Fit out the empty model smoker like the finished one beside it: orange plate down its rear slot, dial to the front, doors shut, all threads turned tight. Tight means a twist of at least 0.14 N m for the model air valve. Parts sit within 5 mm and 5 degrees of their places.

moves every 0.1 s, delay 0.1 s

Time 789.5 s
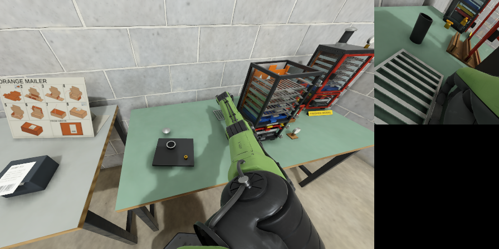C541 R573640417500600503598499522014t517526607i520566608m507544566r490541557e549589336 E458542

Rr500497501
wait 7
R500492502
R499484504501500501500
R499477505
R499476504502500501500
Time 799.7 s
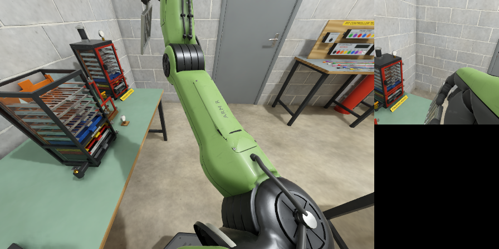C541 R463495391452587513501486599014t517526607i520566608m507544564r490538558e494525334 E458542

B486500500
B470500501
B456500502
B445500502
B440500502
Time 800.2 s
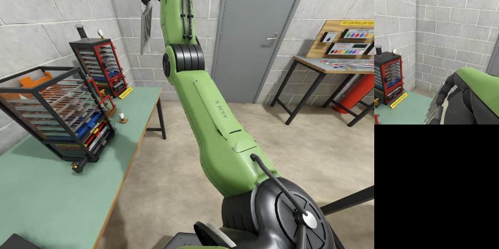C541 R463496391452587512501486599014t517526607i520566608m507544564r490538558e495525334 E458542

B439500503
B444500503
B454500502
B467500501
B483500501
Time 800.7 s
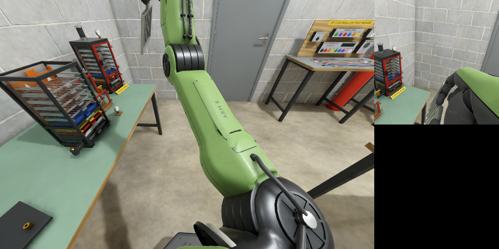C541 R463495391452587513501486599014t517526607i520566608m507544564r490538558e494525335 E458542

B495500506
B501500518
R497501501 B501500536
R498499498 B500500552
R498498497 B500500564
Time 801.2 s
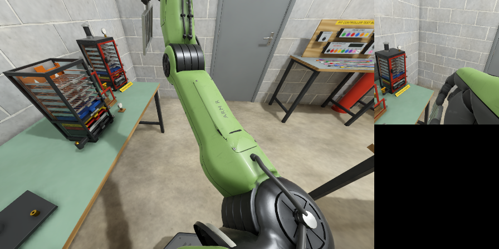C541 R463495391452587512501486599014t517526607i520566608m507544564r490538558e494525334 E458542

R498499499 B500500571
B500500574
R499501500 B500500572
B500500565
R500499499500500500500 B500500477
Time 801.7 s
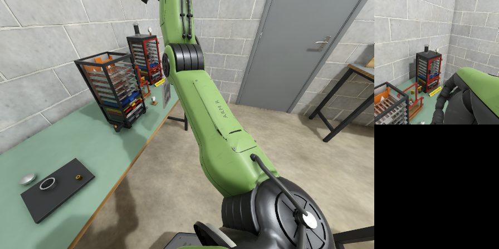C541 R463495391452587513501486599000t518539601i521552601m507544564r490538558e494525334 E458542

R502499500
hold
hold
R485500497
hold
